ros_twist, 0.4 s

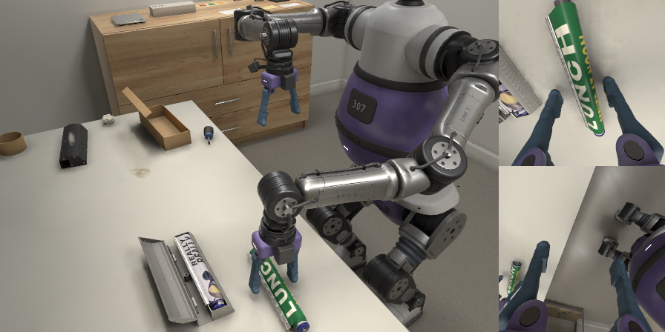R 445 3 203, 0 0 -100, -99 -15 0, 100. L 655 354 31, 5 -1 -100, -99 9 -5, 69. Camera 929 844 669, -35 -76 -54, -90 44 -3

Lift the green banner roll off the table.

right_twist: {linear: {x: 0.000, y: 0.000, z: 0.000}, angular: {x: 0.00, y: 0.00, z: 0.00}}
right_gripper: {position: 0.100}
left_twist: {linear: {x: 0.000, y: -0.001, z: -0.036}, angular: {x: 0.00, y: 0.00, z: 0.00}}
left_gripper: {position: 0.029}
